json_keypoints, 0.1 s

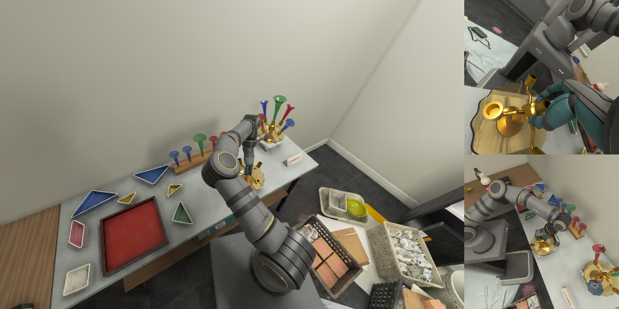R 447 -1 153, 0 0 -100, -94 34 0, 24, tips 12 21 104, 20 58 105, 5 57 105. Camera 39 182 768, 63 -16 -76, -21 -98 3
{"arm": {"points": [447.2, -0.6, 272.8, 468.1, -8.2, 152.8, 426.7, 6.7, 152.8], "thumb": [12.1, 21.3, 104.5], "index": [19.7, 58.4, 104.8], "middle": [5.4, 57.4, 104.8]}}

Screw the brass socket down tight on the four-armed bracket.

{"arm": {"points": [446.4, -1.4, 273.5, 460.2, -6.7, 153.5, 432.5, 3.5, 153.5], "thumb": [15.1, 29.3, 102.5], "index": [19.7, 55.4, 104.8], "middle": [5.4, 54.4, 103.8]}}
